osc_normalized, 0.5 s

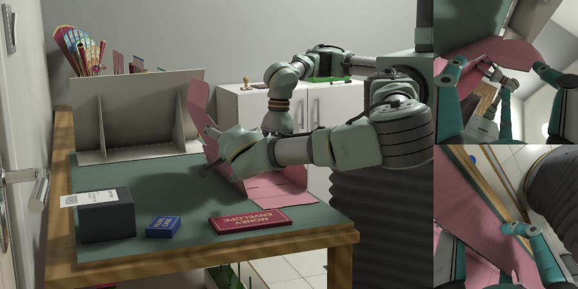R 400 94 30, 3 10 -99, -98 19 -1, 29, tips 0 -34 145, 0 -2 137, -27 16 148. L 328 396 160, 66 -74 -12, 67 52 52, 94, tips 0 60 147, 69 -40 147, -21 -12 147. Base. Camera -364 1387 439, 58 -78 -23, -81 -59 -4

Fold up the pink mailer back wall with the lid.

[-0.007, 0.010, 0.047, 0.000, 0.000, 0.000, 0.62, 0.000, 0.000, 0.000, 0.000, 0.000, 0.000, 0.000, 0.000, 0.000, -0.039, 0.019, 0.076, 0.103, 0.247, 0.036, -0.14, 0.000, -0.089, 0.001, -0.069, 0.043, 0.000, -0.040, -0.026, -0.087, 0.000, 0.000, 0.000]
